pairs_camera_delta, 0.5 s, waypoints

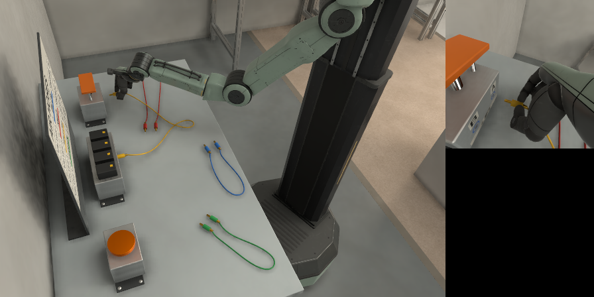R -420 -215 1493, -40 70 59, -28 -71 65, 0, tips 22 41 129, 25 67 131, 8 54 76, -14 52 67. Base. Camera 1013, 5 -67 -74

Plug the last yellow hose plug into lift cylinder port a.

position x=-24 y=+3 z=-9 rotation rx=-0.3 ry=+0.8 rz=-0.1 grip=-1 thumb thumb_x=+1 thumb_y=+7 thumb_z=-3 index index_x=+1 index_y=-7 index_z=-4 middle middle_x=+0 middle_y=-1 middle_z=+3 ring ring_x=+0 ring_y=-2 ring_z=+4
